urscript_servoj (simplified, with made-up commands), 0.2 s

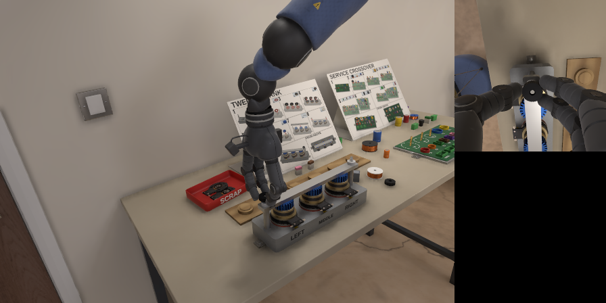R joints 142 -10 -143 99 -20 43 -141, 714 156 997, 0 0 -100, 96 -29 0, 22, tips 0 -23 176, 15 22 178, -15 22 179. Torso joints 581. Base. Camera 296 594 1382, 71 -58 -40, -66 -74 -11
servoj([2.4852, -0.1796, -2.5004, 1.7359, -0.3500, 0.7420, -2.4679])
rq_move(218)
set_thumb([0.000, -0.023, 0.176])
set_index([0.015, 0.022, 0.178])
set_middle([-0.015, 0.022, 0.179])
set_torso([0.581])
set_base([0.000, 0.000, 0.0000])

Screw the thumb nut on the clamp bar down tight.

servoj([2.4722, -0.1637, -2.4753, 1.7342, -0.3934, 0.7380, -2.4886])
rq_move(246)
set_thumb([0.000, -0.013, 0.171])
set_index([0.015, 0.015, 0.175])
set_middle([-0.015, 0.013, 0.174])
set_base([0.000, 0.000, 0.0002])
